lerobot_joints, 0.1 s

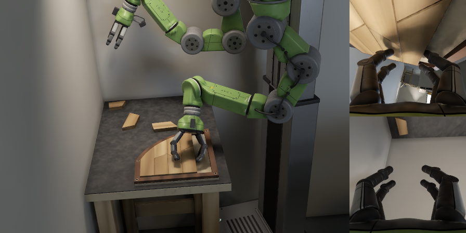R joints 19 -12 89 68 123 150 23, 533 -333 329, 51 -9 -85, 19 98 0, 60, tips 18 -38 147, 18 38 147, -18 38 147, -18 -38 147. L joints -33 -47 58 92 8 -130 64, 363 198 45, 29 54 -79, -96 18 -22, 62, tips 18 41 147, 18 -37 147, -18 -36 147, -18 35 146. Torso joints 745. Base. Camera 636 1415 910, -17 -86 -49, -97 23 -6
{"right_j1.pos": 19.0, "right_j2.pos": -12.1, "right_j3.pos": 89.3, "right_j4.pos": 67.7, "right_j5.pos": 122.8, "right_j6.pos": 150.3, "right_j7.pos": 23.0, "right_grip.pos": 48, "right_thumb_x.pos": 18.4, "right_thumb_y.pos": -38.5, "right_thumb_z.pos": 146.7, "right_index_x.pos": 18.4, "right_index_y.pos": 37.9, "right_index_z.pos": 146.7, "right_middle_x.pos": -18.4, "right_middle_y.pos": 37.9, "right_middle_z.pos": 146.7, "right_ring_x.pos": -18.4, "right_ring_y.pos": -37.9, "right_ring_z.pos": 146.7, "left_j1.pos": -32.9, "left_j2.pos": -47.1, "left_j3.pos": 58.0, "left_j4.pos": 92.3, "left_j5.pos": 8.0, "left_j6.pos": -130.0, "left_j7.pos": 64.1, "left_grip.pos": 49, "left_thumb_x.pos": 18.0, "left_thumb_y.pos": 40.9, "left_thumb_z.pos": 146.5, "left_index_x.pos": 18.4, "left_index_y.pos": -37.2, "left_index_z.pos": 146.8, "left_middle_x.pos": -18.4, "left_middle_y.pos": -35.7, "left_middle_z.pos": 146.8, "left_ring_x.pos": -18.4, "left_ring_y.pos": 35.1, "left_ring_z.pos": 146.2, "t1.pos": 745.4, "forward.pos": 0.0, "left.pos": 0.0, "turn_left.pos": 0.0}

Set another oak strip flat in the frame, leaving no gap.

{"right_j1.pos": 19.0, "right_j2.pos": -12.0, "right_j3.pos": 89.3, "right_j4.pos": 67.7, "right_j5.pos": 122.8, "right_j6.pos": 150.2, "right_j7.pos": 23.0, "right_grip.pos": 48, "right_thumb_x.pos": 18.4, "right_thumb_y.pos": -38.4, "right_thumb_z.pos": 146.7, "right_index_x.pos": 18.4, "right_index_y.pos": 37.8, "right_index_z.pos": 146.8, "right_middle_x.pos": -18.4, "right_middle_y.pos": 37.8, "right_middle_z.pos": 146.8, "right_ring_x.pos": -18.4, "right_ring_y.pos": -37.8, "right_ring_z.pos": 146.8, "left_j1.pos": -33.2, "left_j2.pos": -48.1, "left_j3.pos": 58.3, "left_j4.pos": 93.1, "left_j5.pos": 8.3, "left_j6.pos": -130.5, "left_j7.pos": 64.6, "left_grip.pos": 45, "left_thumb_x.pos": 18.0, "left_thumb_y.pos": 36.6, "left_thumb_z.pos": 146.5, "left_index_x.pos": 18.4, "left_index_y.pos": -36.1, "left_index_z.pos": 146.7, "left_middle_x.pos": -18.4, "left_middle_y.pos": -36.4, "left_middle_z.pos": 147.1, "left_ring_x.pos": -18.4, "left_ring_y.pos": 35.9, "left_ring_z.pos": 146.2, "t1.pos": 745.4, "forward.pos": 0.0, "left.pos": 0.0, "turn_left.pos": 0.0}
